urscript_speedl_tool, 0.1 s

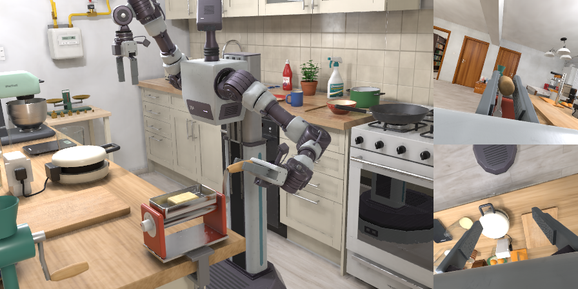R -334 211 1654, 0 100 0, 58 0 -81, 104. L 43 382 1146, -72 -42 -56, -60 -4 80, 26. Camera 582, -1 27 96, 100 4 0

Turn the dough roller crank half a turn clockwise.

speedl(in_tool([0.000, 0.000, 0.000, 0.00, 0.00, 0.00]), a=5) # right
rq_move(0) # right
speedl(in_tool([-0.002, 0.016, -0.002, -0.07, 0.02, 0.14]), a=5) # left
rq_move(214) # left
